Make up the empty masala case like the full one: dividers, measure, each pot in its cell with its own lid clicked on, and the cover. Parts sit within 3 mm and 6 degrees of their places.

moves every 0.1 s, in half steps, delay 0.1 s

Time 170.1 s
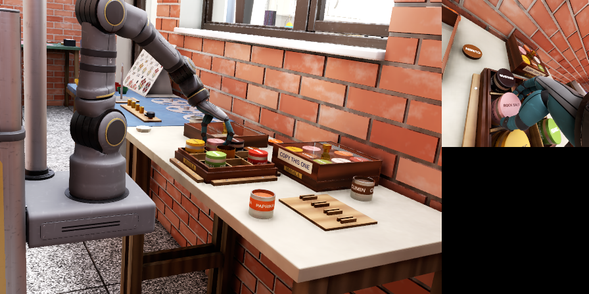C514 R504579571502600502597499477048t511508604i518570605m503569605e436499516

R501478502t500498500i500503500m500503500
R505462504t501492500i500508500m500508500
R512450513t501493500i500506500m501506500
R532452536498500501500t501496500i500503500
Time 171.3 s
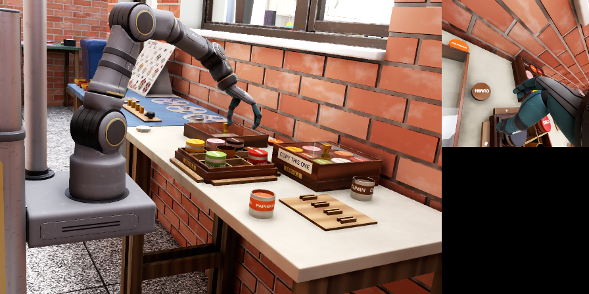C514 R524570596499600500598501479063t512501604i518577605m504577605e450505540

R544558549
R525556527502498499500
R513542510
hold
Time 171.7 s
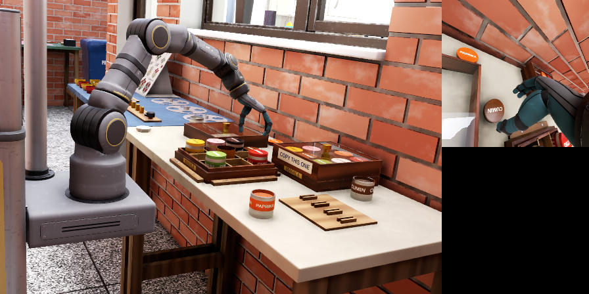C514 R533579606499600500598501480063t512501604i518577605m504577605e458513551

hold
hold
hold
R500500500
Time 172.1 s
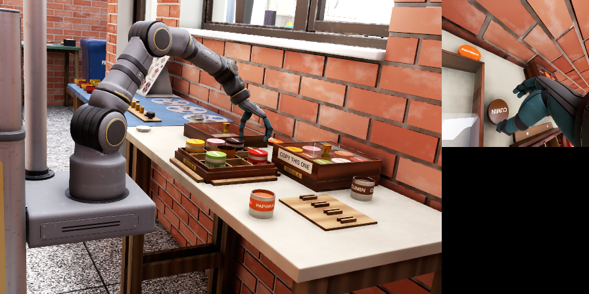C514 R533581607500600500598500481063t512501604i518577605m504577605e458513551

hold
R499512498
R500532497
R500550497
R502560499
R502552499
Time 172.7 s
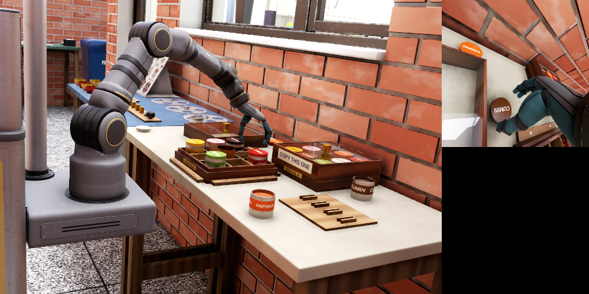C514 R533585606500600500598500481063t512501604i518577605m504577605e458514552

R502532499
hold
hold
hold
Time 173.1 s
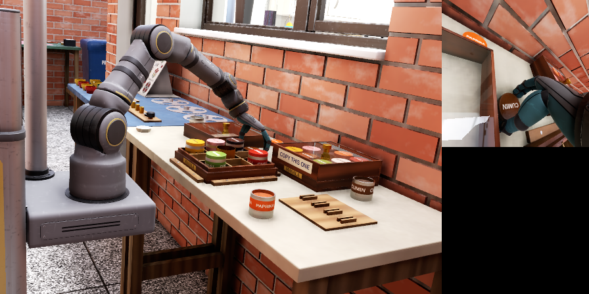C514 R533592606500600500598500481063t512501604i518577605m504577605e459515554

hold
Rt500506500i500495500m500495500
hold
Rt500506500i500496500m500495500
Rt500505500i500495500m500495500
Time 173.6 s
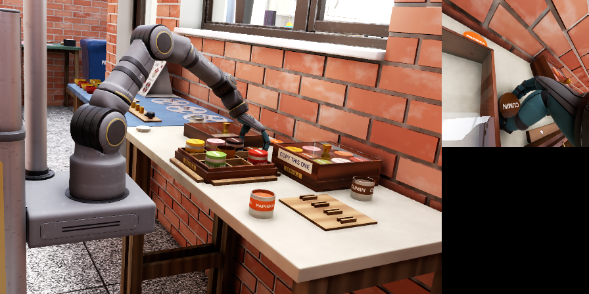C514 R533592606500600500598500481054t512506604i518573605m504572605e459515554

Rt500505500i500495500m500495500
Rt500505500i500495500m500495500
Rt501500500i500501500m500495500
Rt501506500i499497500m500499500
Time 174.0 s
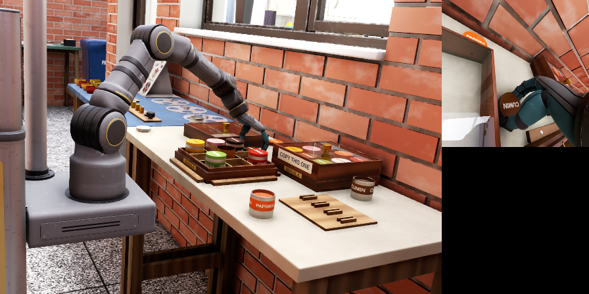C514 R533592606500600500598500481047t512508604i518569606m504567605e459515554

Rt501517498i499490499m500497499
Rt501528494i499483497m500493498
R502484499t501528494i500482497m500491498
R502454499t502528494i500481497m500490498
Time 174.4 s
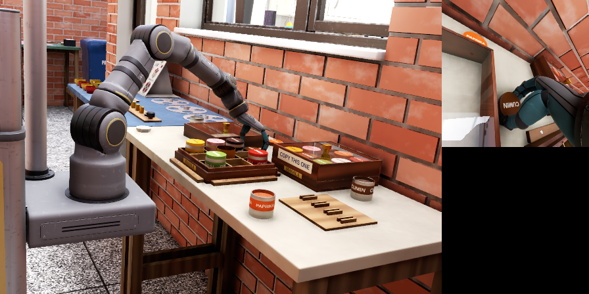C514 R533592606500600500598500481044t512511604i518569605m504568605e459515554

R502416499
R500388497t503528493m500490498
R499376498
R499382498
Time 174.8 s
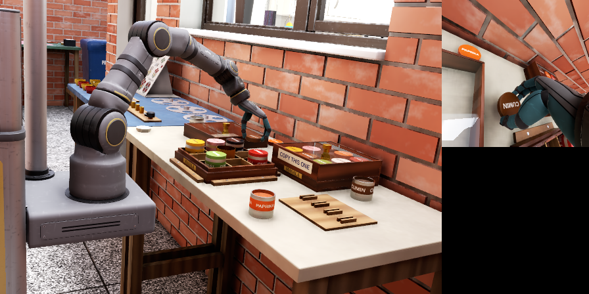C514 R533579606500600500598500481044t512511604i518568605m503567605e458513551

R500408497
R502444499
R502474499
hold
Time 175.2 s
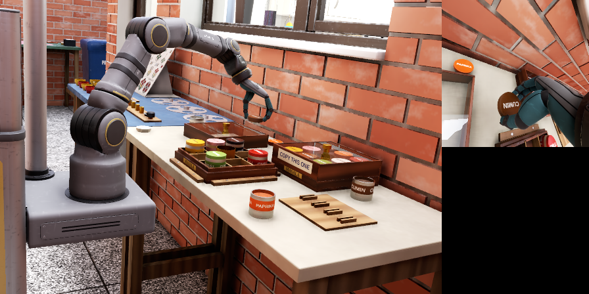C514 R533566606500600500598500481044t512511604i518568606m503567605e457511549

hold
hold
B500499500
B500494500
B501485500
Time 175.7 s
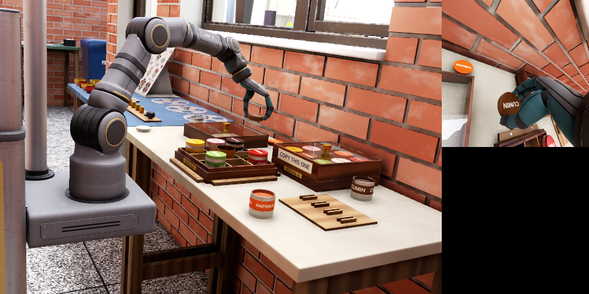C514 R533565606500600500598500481044t512511604i518568606m503567605e457511549

R502500496500500500500 B502474500
B503464500
B503454500
B503446500
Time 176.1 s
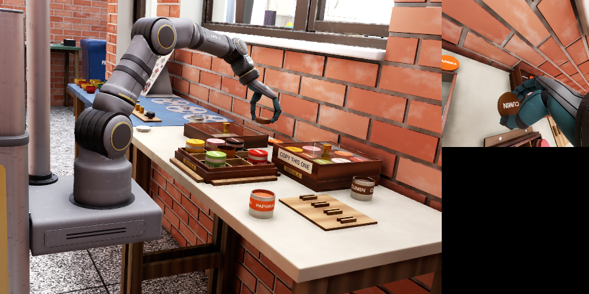C514 R541565594500600500598500481044t512511604i518568606m503567605e464511536

B504439500
B504434500
B504430499
B504429499
